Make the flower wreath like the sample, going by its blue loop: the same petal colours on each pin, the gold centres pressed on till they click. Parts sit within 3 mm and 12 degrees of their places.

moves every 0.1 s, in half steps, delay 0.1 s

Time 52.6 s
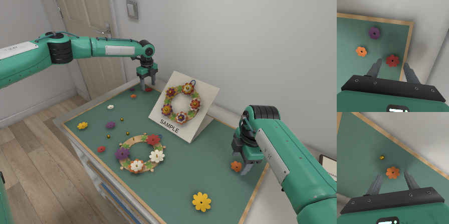C541 R563634339499600500505500400064e553564247 L473634462499600500570501572064e394561414

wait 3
R497496499
R496496501
hold
hold
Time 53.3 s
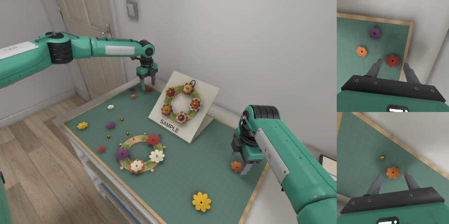C541 R563634339499600500505500400064e553564247 L473634462499600500570501572064e394561414

hold
R499510498500500500488
R499522498
R499524498
R499516498
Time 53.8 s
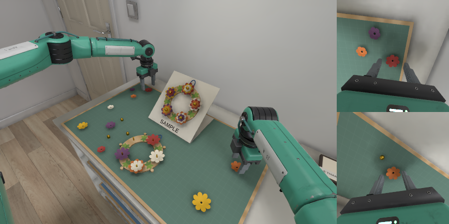C541 R563637340499600500505500400052e553566247 L473634462499600500570501572064e394561414

R499508498
hold
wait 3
R499498498500500500490
hold
